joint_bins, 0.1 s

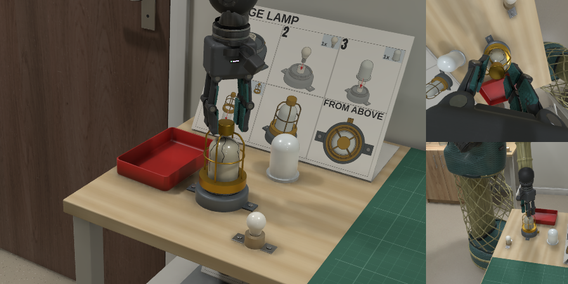R joints 135 -7 -21 117 -135 28 -120, 640 -358 165, 1 0 -100, -92 39 -1, 42. Torso joints 717. Camera -117 -1219 678, 58 69 -44, 78 -63 5

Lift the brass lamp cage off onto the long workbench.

125 120 122 128 142 135 160 96 128
